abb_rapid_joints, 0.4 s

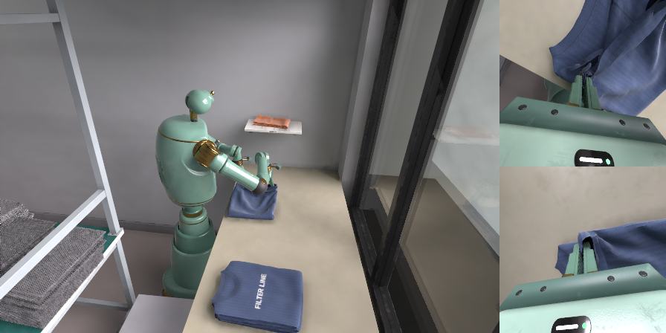R joints 56 22 -69 97 74 -120 -45, 502 -113 883, 33 -15 -93, -51 -86 -4, 6. L joints 48 20 -73 119 83 -119 -63, 336 10 886, 12 -18 -98, -14 -98 16, 6. Torso joints 362. Base. Camera -289 -1525 1877, 36 81 -47, 91 -40 1
T_ROB_R: MoveAbsJ [56.1,21.9,-68.7,96.9,73.6,-119.9,-45.1], vmax, fine, tool0;
T_ROB_R: g_MoveTo 5.6;
T_ROB_L: MoveAbsJ [47.7,20.4,-72.6,119.2,82.9,-119.1,-63.3], vmax, fine, tool0;
T_ROB_L: g_MoveTo 6.0;
Set_torso [361.6];
Set_base [0.0,0.0,0.0];

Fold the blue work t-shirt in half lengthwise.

T_ROB_R: MoveAbsJ [56.5,16.6,-70.7,88.4,72.3,-120.4,-45.0], vmax, fine, tool0;
T_ROB_R: g_MoveTo 7.2;
T_ROB_L: MoveAbsJ [43.1,24.1,-69.4,117.1,77.6,-109.9,-72.1], vmax, fine, tool0;
T_ROB_L: g_MoveTo 7.1;
Set_base [0.1,0.0,0.0];
